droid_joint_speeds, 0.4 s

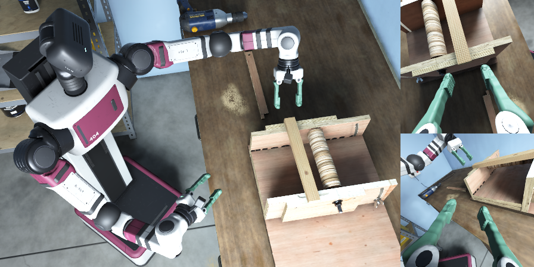R joints 36 1 71 -103 85 -34, 474 61 190, -2 97 -25, 79 -14 -60, 46. L joints 40 65 47 -98 96 112, 514 447 214, 35 -41 -84, -73 -68 2, 56. Torso joints 716. Camera 814 -344 1407, -34 38 -86, 80 60 -5

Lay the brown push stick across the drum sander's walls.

[-0.71, 0.00, 0.09, 0.38, -0.35, 0.43, 0.54, -0.78, 0.36, -0.12, 0.64, -0.10, -0.63, 0.44, 0.000]
